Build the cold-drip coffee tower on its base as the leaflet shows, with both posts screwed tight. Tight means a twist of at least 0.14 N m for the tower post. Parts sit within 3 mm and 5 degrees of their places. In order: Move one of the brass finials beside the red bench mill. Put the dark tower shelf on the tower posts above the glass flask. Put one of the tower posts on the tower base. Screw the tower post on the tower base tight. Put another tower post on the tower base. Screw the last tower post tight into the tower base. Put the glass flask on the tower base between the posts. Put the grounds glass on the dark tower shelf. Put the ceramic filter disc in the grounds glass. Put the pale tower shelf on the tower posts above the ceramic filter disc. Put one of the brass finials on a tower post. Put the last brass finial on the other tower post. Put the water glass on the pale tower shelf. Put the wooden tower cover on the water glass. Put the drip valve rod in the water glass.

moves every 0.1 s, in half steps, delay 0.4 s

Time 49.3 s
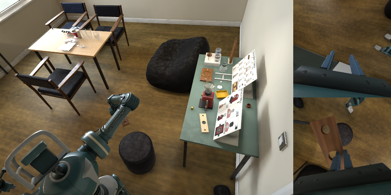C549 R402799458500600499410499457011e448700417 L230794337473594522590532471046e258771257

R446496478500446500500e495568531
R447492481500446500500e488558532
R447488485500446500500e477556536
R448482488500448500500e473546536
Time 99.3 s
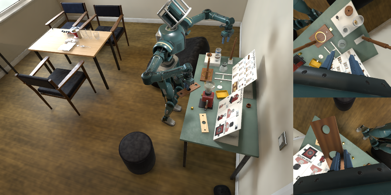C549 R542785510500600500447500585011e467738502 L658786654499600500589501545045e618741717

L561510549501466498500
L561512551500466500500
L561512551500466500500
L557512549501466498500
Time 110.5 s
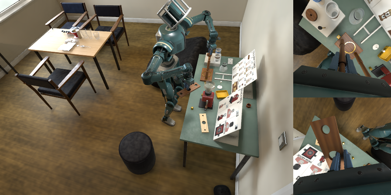C549 R542785510500600500447500585011e467738502 L620810645499600500502500400019e616744719

L502502501500602500500
L500502500500596500500
L500502500500558500500
L502502501500520500500
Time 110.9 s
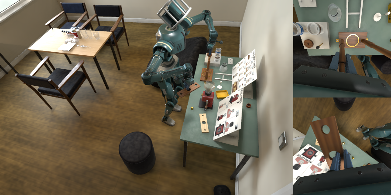C549 R542785510500600500447500585011e467738502 L620810645499600500438499421019e616744719

hold
hold
L501502503500498500511
hold
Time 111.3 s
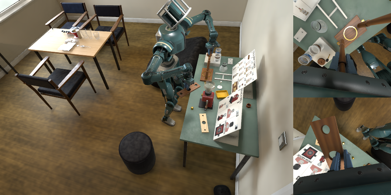C549 R542785510500600500447500585011e467738502 L620810645499600500403499475019e616744719

L500502500
hold
L498500499500492500500
L500498500500456500500
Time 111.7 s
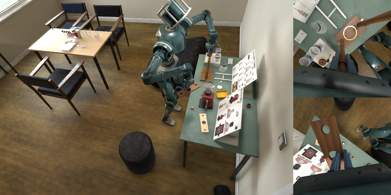C549 R542785510500600500447500585011e467738502 L620810645499600500403499475029e616744719

L500498500500418500500e501498498
L500500500500400500500
L501500498500396500500
L500500500500396500500
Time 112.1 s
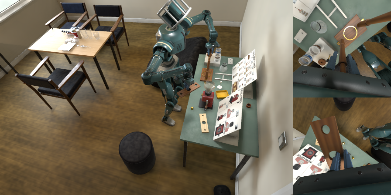C549 R542785510500600500447500585011e467738502 L620810645499600500404499472030e616744719

L500500500500396500500
L500500500500396500500e502496496
L500500500500394500500
L500500500500396500500
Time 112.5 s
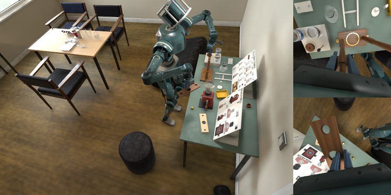C549 R542785510500600500447500585011e467738502 L620810645499600500453499412030e616745719

L500500500500396500500
L500500500500396500500
L500500500500396500500
L500500500500396500500
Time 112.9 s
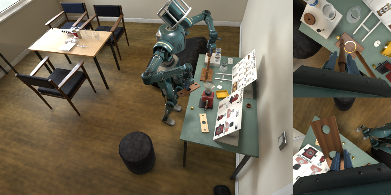C549 R542785510500600500447500585011e467738502 L620810645499600500531500405030e616745719

L500500500500396500500e501500498
L500500500500396500500
L500500500500396500500
L500500500500396500500
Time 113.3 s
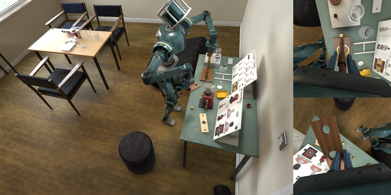C549 R542785510500600500447500585011e467738502 L620810645499600500590500456030e616746720

L500500500500396500500e501500498
L500500500500396500500
L500498500500396500500
L500500500500396500500
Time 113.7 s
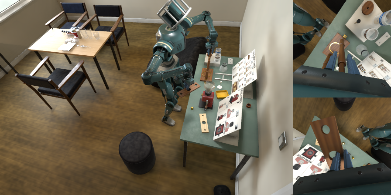C549 R542785510500600500447500585011e467738502 L620810645500600500597500524030e616746719

L500500500500396500500
L500500500500396500500e500496504
L500500500498396499500
L500500500500396500500
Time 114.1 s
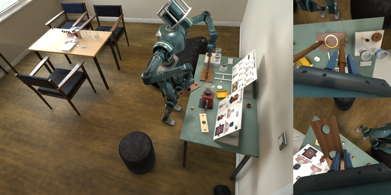C549 R542785510500600500447500585011e467738502 L620810645499600500542500591030e616747719

L499500502500396500500
L500500500500396500500
L500500500500402500500
L500500500500440500500
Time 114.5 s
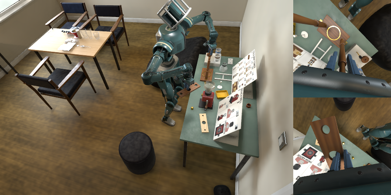C549 R542785510500600500447500585011e467738502 L620810645499600500464500593030e616747719

L500500500500480500500
hold
L500500500500500500470
hold
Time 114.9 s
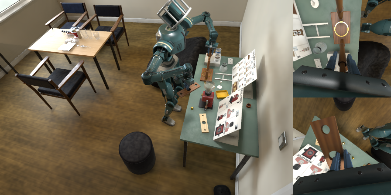C549 R542785510500600500447500585011e467738502 L620810645499600500413499550030e616748719

hold
hold
L500500500500508500500
L500500500500546500500e502490501
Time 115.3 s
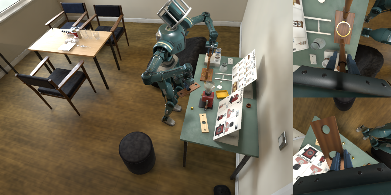C549 R542785510500600500447500585011e467738502 L620810645499600500409499542026e616748719

L500500500500584500500
L500500500500600500500
L500500500500604500500
L500500500500604500500
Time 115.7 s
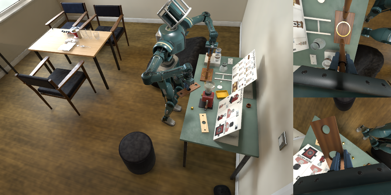C549 R542785510500600500447500585011e467738502 L620810645499600500410499544019e616748720

L500500500500604500500
L500500500500604500500
L500500500500604500500
L499500502500604500500e501492498
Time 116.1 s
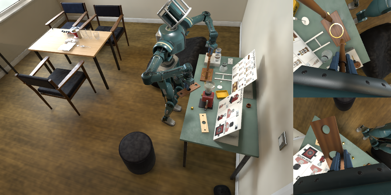C549 R542785510500600500447500585011e467738502 L620810645499600500461500592019e616747719

L499500502500604500500
L499500502500604500500
L499500502500604500500
L499500502502604501500
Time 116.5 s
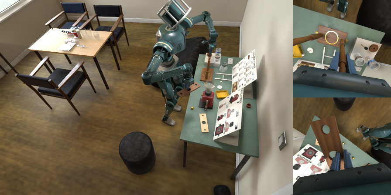C549 R542785510500600500447500585011e467738502 L620810645500600500538500592019e616747719

L501500503502604501500
L501500503500604500500e501492498
L501500503500604500500
L501500503500604500500
